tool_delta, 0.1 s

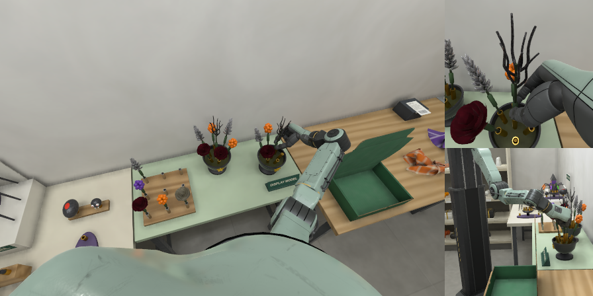R 252 737 578, -57 82 1, -1 -2 100, 2, tips 19 41 149, 22 71 150, 8 53 78, -14 50 69. Base. Head 33 53. Camera 936, 0 80 60, 100 0 0

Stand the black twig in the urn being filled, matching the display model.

R501500473500500500507t500493500i499507500m500500502r500499503 B500500500
